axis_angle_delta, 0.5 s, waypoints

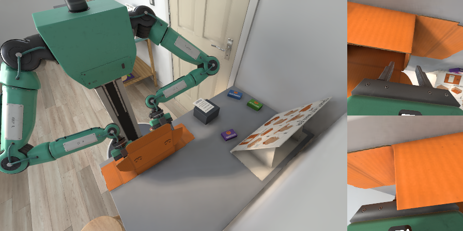R 441 -116 802, 68 0 -74, 1 100 0, 3. L 437 111 852, 74 -5 -67, 6 100 -1, 60. Base. Camera 848 -106 1557, -56 35 -75, 58 81 -5

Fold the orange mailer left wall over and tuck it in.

right position: 0.2 -0.1 -0.3; rotation: 0.67 -0.74 -0.03 1.5; gripper: 0.0
left position: -1.2 6.6 4.6; rotation: -0.55 0.75 -0.37 23.1
base: 0.1 -0.1 0.0
